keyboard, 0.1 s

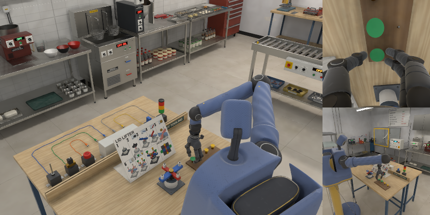R 208 1317 1447, 0 100 0, 56 0 -83, 49, tips 0 -36 177, 15 35 178, -15 35 178. Base. Camera 1372, 0 53 85, 100 1 0

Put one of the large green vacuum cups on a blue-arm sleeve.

> f5 x9 thumb 0 2 0 index 0 -1 0 middle 0 -1 0
